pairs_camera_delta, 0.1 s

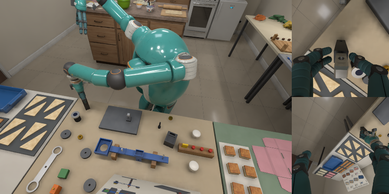R -382 -411 846, -27 75 60, 49 65 -58, 126, tips 0 -75 146, 12 74 147, -12 74 147. L -402 9 938, -3 68 73, 52 64 -57, 37, tips 0 28 146, 12 -27 146, -12 -27 146. Base. Camera 805, 4 -68 -73

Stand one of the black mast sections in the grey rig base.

R: position x=+0 y=+0 z=+0 | L: position x=+0 y=+4 z=+4 rotation rx=+0.0 ry=-0.1 rz=+0.1 grip=-8 thumb thumb_x=+0 thumb_y=-5 thumb_z=+0 index index_x=+0 index_y=+5 index_z=+0 middle middle_x=+0 middle_y=+5 middle_z=+0
